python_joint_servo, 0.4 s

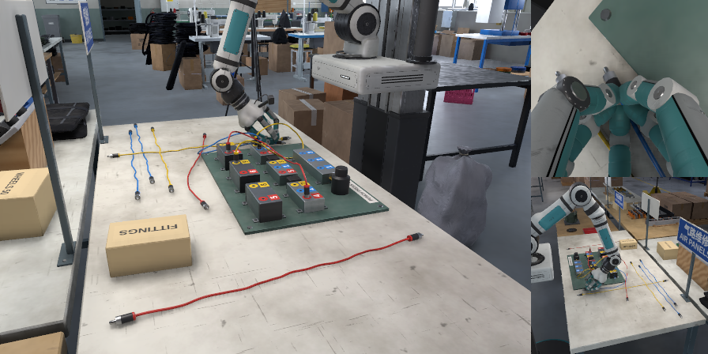R joints 2 47 114 8 58 4, 356 22 25, -63 14 -77, 75 -17 -64, 5, tips 0 -11 146, 11 -4 146, 7 9 146, -6 9 146, -10 -3 147. Torso joints 728. Base. Camera 818 1245 437, -31 -87 -39, -94 34 0
arm.servo_j([0.033, 0.818, 1.995, 0.146, 1.021, 0.072])
arm.gripper.move(0.005)
arm.move_thumb(0.000, -0.011, 0.146)
arm.move_index(0.011, -0.004, 0.146)
arm.move_middle(0.007, 0.009, 0.146)
arm.move_ring(-0.006, 0.009, 0.146)
arm.move_little(-0.010, -0.003, 0.147)
torso.move(0.728)
base.move(0.000, 0.000, 0.000)

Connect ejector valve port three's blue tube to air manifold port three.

arm.servo_j([0.034, 0.785, 2.007, 0.144, 1.041, 0.075])
arm.gripper.move(0.000)
arm.move_thumb(0.000, -0.011, 0.147)
arm.move_index(0.010, -0.004, 0.147)
arm.move_middle(0.006, 0.008, 0.147)
arm.move_ring(-0.007, 0.008, 0.147)
